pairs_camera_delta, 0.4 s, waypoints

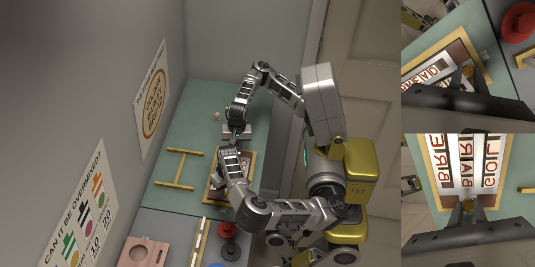R 137 64 1811, 2 70 71, -100 0 2, 24. L 91 216 1662, 2 70 71, -83 41 -38, 25. Base. Camera 1382, -2 -70 -71

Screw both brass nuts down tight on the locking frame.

R: position x=-1 y=+0 z=+0 rotation rx=+0.8 ry=+35.3 rz=+35.9 grip=-24 | L: position x=+0 y=+0 z=+0 rotation rx=+0.8 ry=+35.0 rz=+35.6 grip=-25 | base forward=+0 left=+0 turn_left=+0.0
